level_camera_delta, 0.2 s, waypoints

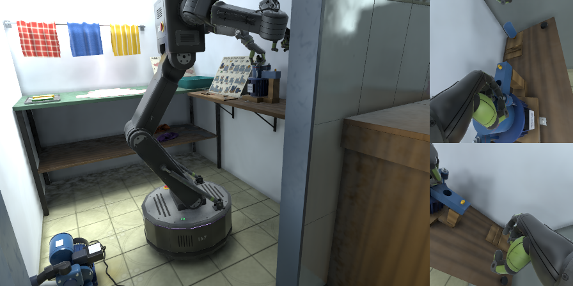R 322 -9 1333, 0 100 0, 87 0 50, 23, tips 17 21 106, 17 73 107, 6 44 74, -10 40 66, -21 39 60. L 248 64 1576, 0 100 1, -89 0 46, 0, tips 18 -37 104, 19 -56 104, 7 -43 71, -10 -40 63, -21 -39 57. Base. Camera 1027, -1 32 95, 100 3 0

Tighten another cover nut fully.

R500500500500500500501t500500500i500501500m500500500r500500500l500500500 L500500499500530500501t502486493i503512494m500500498r500500498l500500498 B500500500
